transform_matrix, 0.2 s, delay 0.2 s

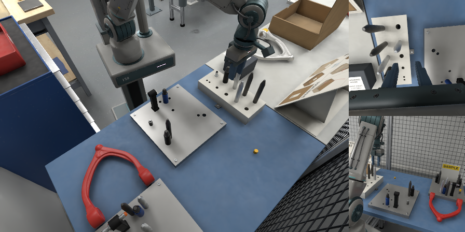R 550 270 209, 0 0 -100, 21 -98 0, 34. Camera 934 -162 711, -53 24 -81, 47 88 -4
matrix: 0.977 0.213 -0.001 0.550 0.213 -0.977 -0.002 0.270 -0.002 0.002 -1.000 0.209; gripper: 0.034

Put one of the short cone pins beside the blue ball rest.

matrix: 0.977 0.214 -0.001 0.569 0.214 -0.977 0.005 0.298 0.001 -0.005 -1.000 0.154; gripper: 0.031
